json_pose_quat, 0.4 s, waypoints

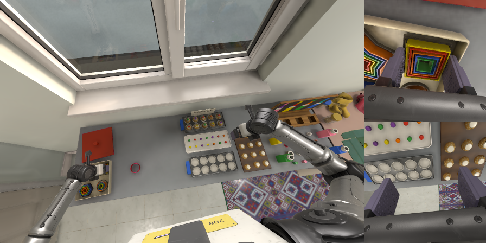R 320 -340 236, 0 0 -100, 0 -100 0, 94. L 317 461 25, 10 0 -100, -1 -100 0, 60. Head -12 69. Camera 215 -11 839, 35 -7 -93, -20 -98 0
{"right": {"position": [0.320, -0.340, 0.236], "rotation": [0.000, 1.000, 0.000, 0.000], "gripper": 0.094}, "left": {"position": [0.317, 0.461, 0.025], "rotation": [0.001, 0.999, -0.004, 0.050], "gripper": 0.060}, "head": [-0.202, 1.200]}

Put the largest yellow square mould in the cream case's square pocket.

{"right": {"rotation": [0.000, 1.000, -0.001, 0.000]}, "left": {"position": [0.315, 0.454, 0.058], "rotation": [-0.002, 0.999, -0.008, 0.052]}, "head": [-0.204, 1.200]}
